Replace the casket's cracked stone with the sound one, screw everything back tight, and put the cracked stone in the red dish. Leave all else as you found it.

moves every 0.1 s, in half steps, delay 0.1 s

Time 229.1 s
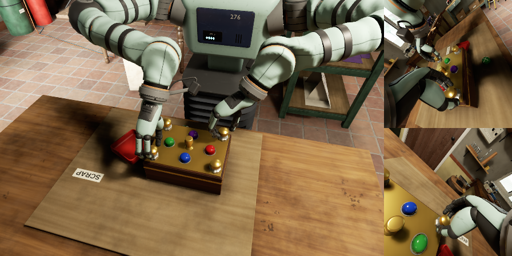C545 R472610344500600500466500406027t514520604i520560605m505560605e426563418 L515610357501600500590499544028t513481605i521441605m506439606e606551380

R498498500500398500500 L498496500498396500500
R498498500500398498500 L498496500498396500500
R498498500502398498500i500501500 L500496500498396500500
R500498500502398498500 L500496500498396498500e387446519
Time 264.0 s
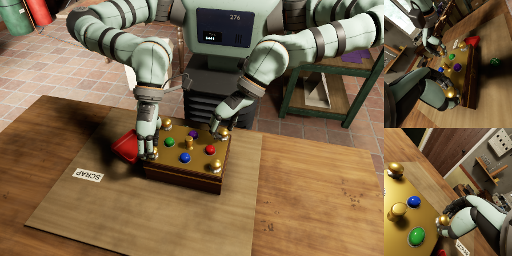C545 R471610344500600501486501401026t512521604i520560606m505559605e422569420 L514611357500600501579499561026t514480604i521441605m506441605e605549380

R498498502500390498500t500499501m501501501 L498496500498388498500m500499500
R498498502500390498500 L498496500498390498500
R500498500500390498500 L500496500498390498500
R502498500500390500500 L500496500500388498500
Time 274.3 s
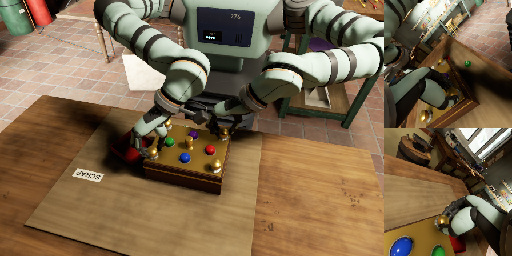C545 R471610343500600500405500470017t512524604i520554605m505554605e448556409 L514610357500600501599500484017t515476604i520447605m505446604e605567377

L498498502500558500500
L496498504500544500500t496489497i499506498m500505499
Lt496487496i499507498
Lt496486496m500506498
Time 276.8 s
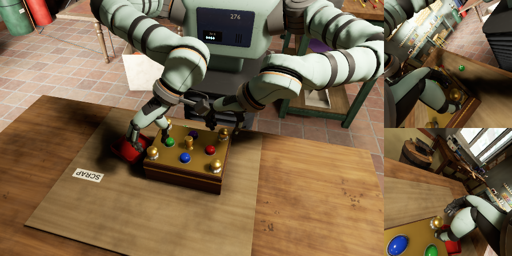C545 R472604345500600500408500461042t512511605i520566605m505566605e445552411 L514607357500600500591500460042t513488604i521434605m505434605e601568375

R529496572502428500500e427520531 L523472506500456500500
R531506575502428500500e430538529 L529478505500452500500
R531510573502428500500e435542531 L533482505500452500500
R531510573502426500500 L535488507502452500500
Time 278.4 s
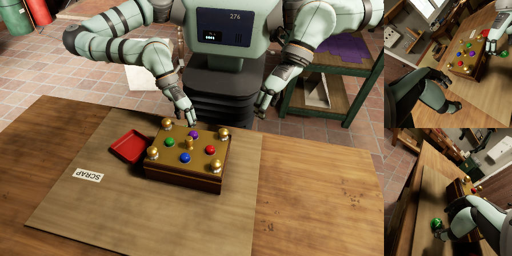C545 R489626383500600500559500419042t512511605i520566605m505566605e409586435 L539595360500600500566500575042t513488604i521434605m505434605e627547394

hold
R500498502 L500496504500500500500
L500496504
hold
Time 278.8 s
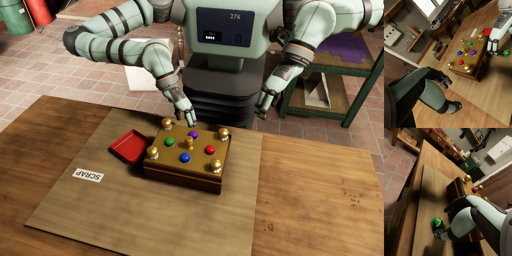C545 R489627383500600500559500419042t512511605i520566605m505566605e409586435 L540595360500600500565500576042t513488604i521434605m505434605e628547394

hold
hold
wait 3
R502504502t500506500i500495500m500495500
R502512500
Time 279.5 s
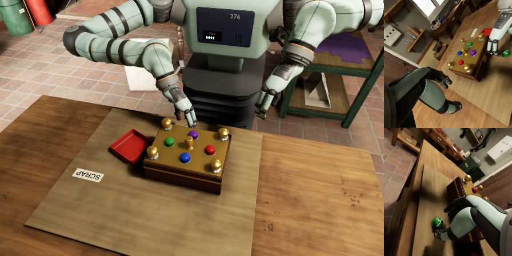C545 R489627383500600500559500419042t512512605i520566605m505566605e409586435 L540595360500600500565500576042t513488604i521434605m505434605e628547394

R500516498i500495500
R500516500t500505500i500495500m500495500
R500514502t500505500i500495500m500495500
R500510502i500495500
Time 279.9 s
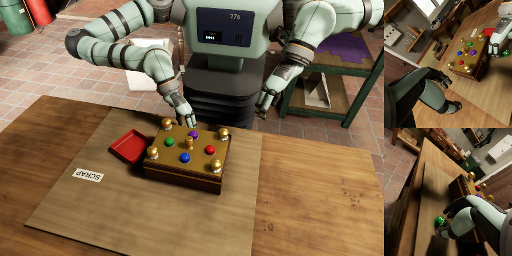C545 R489631382500600500559500419029t513518605i520560605m505560605e409589435 L540595360500600500565500576042t513488604i521434605m505434605e628547394

Rt500505500i500495500m500495500
Rt500505500i500495500m500495500
Rt500505500i500495500
Rt500500499i500498500m500495500
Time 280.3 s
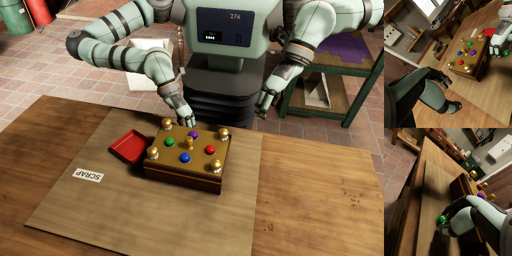C545 R489632382500600500559500419019t513522605i520555606m505554605e410590435 L540595360500600500565500576042t513488604i521434605m505434605e628547394

Rt500505498i499498499m500499499
Rt501511497i499496498m500497498
R498494502t502516496i499494498m500496498
R500478502t501514496m500495498
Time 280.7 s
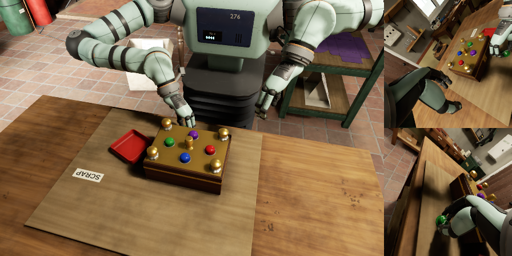C545 R489632382500600500559500419017t513524604i520554605m505554605e410590435 L540595360500600500565500576042t513488604i521434605m505434605e628547394

R500454502i499493498m500494498
R500430502
R500412502t501512497i499492498
R494404499500502502500
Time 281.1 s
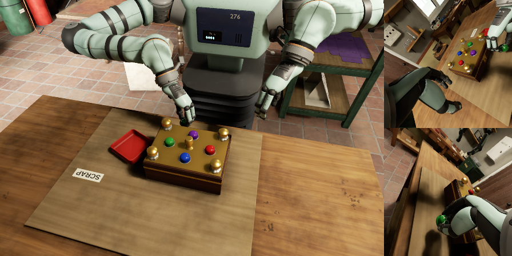C545 R489621382500600500559500419017t513525604i520554605m505554605e409584434 L539595360500600500565500576042t513488604i521434605m505434605e628547394

R481408494
R454432480
R427462469
R412482462500502498500
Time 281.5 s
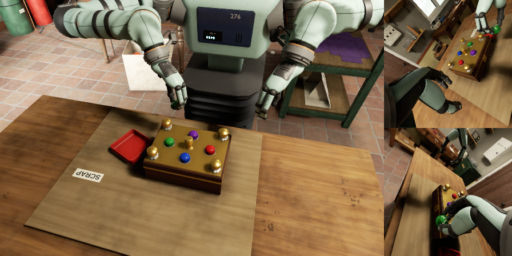C545 R482604379499600500558500419017t513524604i521553605m505553605e407571436 L540595360500600500565500576042t513488604i521434605m505434605e628547394

R408492461
R408498461
R412504462498502502500
R429530471
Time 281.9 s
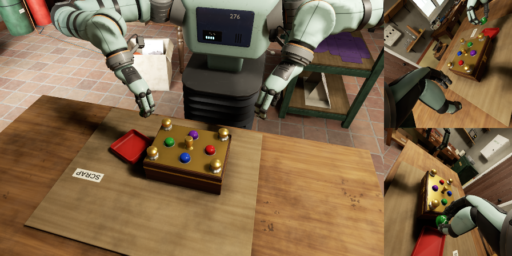C545 R462603370501600500558500418017t513524604i521553605m505553605e403572444 L539595360500600500565500576042t513488604i521434605m505434605e628547394

R450558479
R473570491
R492570499
R502554502
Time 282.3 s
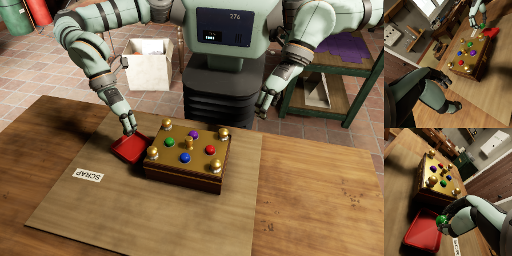C545 R452616366500600500557500418017t513524604i521553605m505553605e401579447 L539595360500600500565500576042t513488604i521434605m505434605e628547394

R502534502500502500500
R502516504
R502506504
R502500502
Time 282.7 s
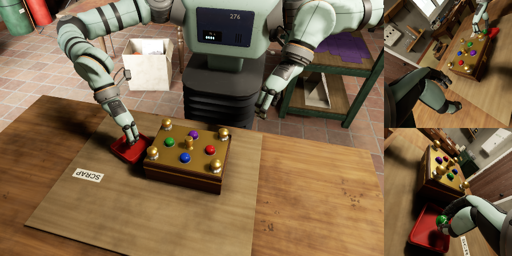C545 R452624366500600500556500417017t513524604i521553605m505553605e401583447 L539595360500600500565500576042t513488604i521434605m505434605e628547394

hold
hold
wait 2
R500506502
R500516502
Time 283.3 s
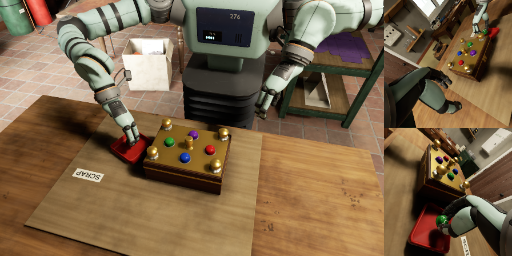C545 R453624366500600500556500417017t513524604i521553605m505553605e401584447 L539595360500600500565500576042t513488604i521434605m505434605e628547394

R500522502
R500522502
R500518502
R500510502
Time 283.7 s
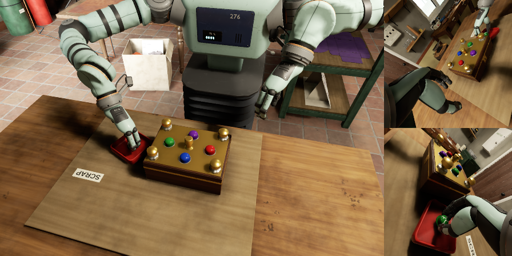C545 R452629366500600500556500417017t513524604i521553605m505553605e401586447 L539595360500600500565500576042t513488604i521434605m505434605e628547394

R500504504
R500502504
R500500502
hold
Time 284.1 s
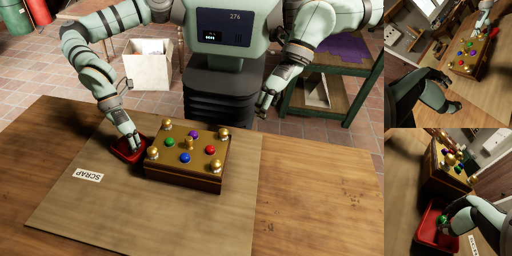C545 R452631366500600500556500417017t513524604i521553605m505553605e402587448 L539595360500600500565500576042t513488604i521434605m505434605e628547394

hold
Rt501510497i499495498m500496498
Rt500503499i500498499m500498499
Rt500499500i500501500m500501500
Rt500499500i500501500
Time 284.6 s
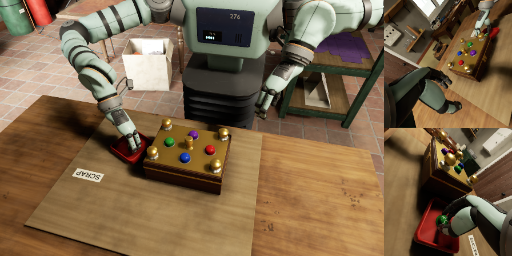C545 R452631366500600500556500417018t513523604i521554605m505554605e402588447 L539595360500600500565500576042t513488604i521434605m505434605e628547394

Rt500498500i500502500m500502500
Rt500498500i500503500m500503500
Rt500495500i500506500m500506500
Ri500506500m500506500
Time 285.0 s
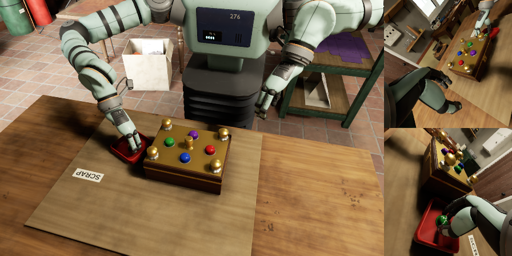C545 R452631366500600500556500417023t512521604i521556605m505556605e402588447 L539595360500600500565500576042t513488604i521434605m505434605e628547394

Ri499504500
hold
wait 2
R502494502
R502476502
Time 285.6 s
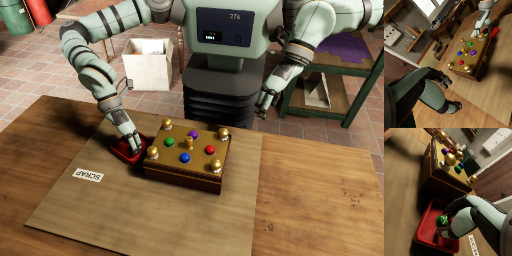C545 R452631366500600500556500417031t512517604i520561605m505562605e402587447 L539595360500600500565500576042t513488604i521434605m505434605e628547394

R500456504
R503430510
R506410520
R512404539
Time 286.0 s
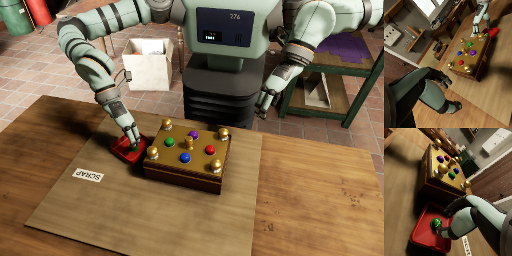C545 R453622366500600500556500417032t512517604i520561605m505562605e401583448 L539595360500600500565500576042t513488604i521434605m505434605e628547394

R517410555
R520422558
R518432557
R512448545
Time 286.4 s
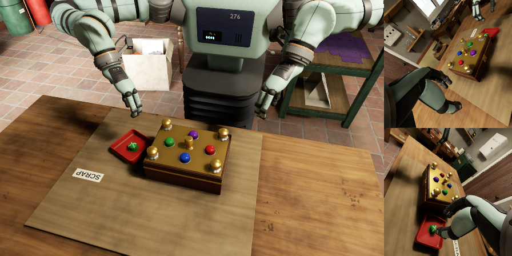C545 R456603376500600499556500417032t512517604i520561605m505562605e398571453 L539595360500600500565500576042t513488604i521434605m505434605e628547394

R511464531
R506480518
hold
hold
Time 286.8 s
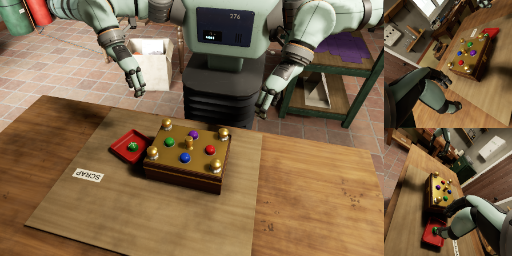C545 R458596383500600500556500417032t512517604i520561605m505562605e397566457 L539595360500600500565500576042t513488604i521434605m505434605e628547394

hold
R502496502
hold
hold
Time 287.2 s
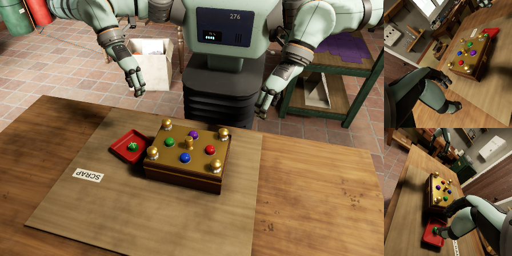C545 R458595383500600500556500417032t512517604i520561605m505562605e397566457 L539595360500600500565500576042t513488604i521434605m505434605e628547394

hold
hold
hold
hold
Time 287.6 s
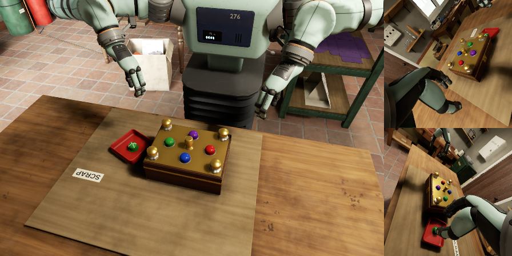C545 R458595383500600500556500417032t512517604i520561605m505562605e397566457 L539595360500600500565500576042t513488604i521434605m505434605e628547394

done
